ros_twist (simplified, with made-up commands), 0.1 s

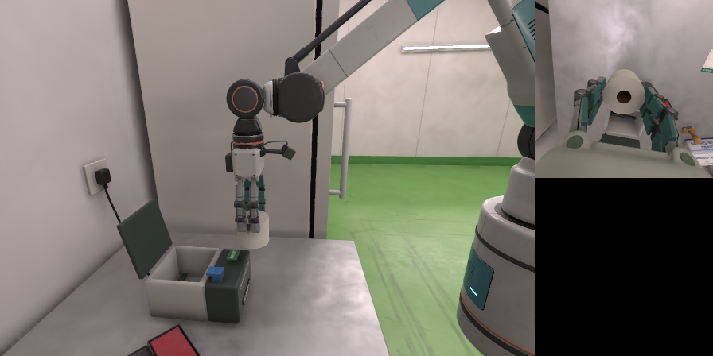R 666 180 201, -1 0 -100, -15 99 0, 71. Camera 471 719 479, 27 -91 -32, -96 -28 -2

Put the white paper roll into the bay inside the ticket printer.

twist: {linear: {x: 0.220, y: 0.100, z: 0.003}, angular: {x: 0.00, y: 0.00, z: 0.00}}
gripper: {position: 0.062}
